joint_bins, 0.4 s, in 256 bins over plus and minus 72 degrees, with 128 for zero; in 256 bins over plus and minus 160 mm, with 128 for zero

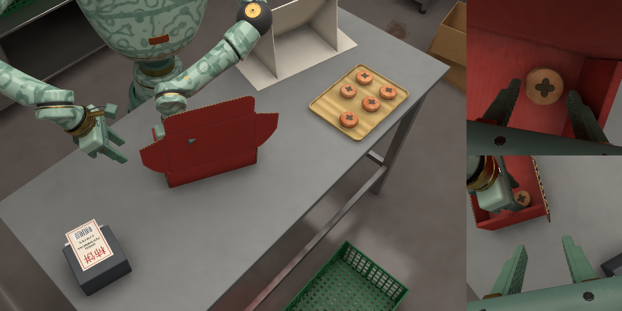R joints 82 49 -89 92 122 -72 -29, 509 -186 204, 6 47 -88, 100 -8 2, 45. L joints 73 1 -105 72 83 -79 104, 465 -34 43, 20 0 -98, 0 -100 1, 59. Torso joints 398. Base. Camera 1238 -153 1113, -55 19 -81, 33 94 0

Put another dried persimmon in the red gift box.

128 128 128 128 128 128 128 104 145 148 130 159 141 117 138 136 128 128 128 128
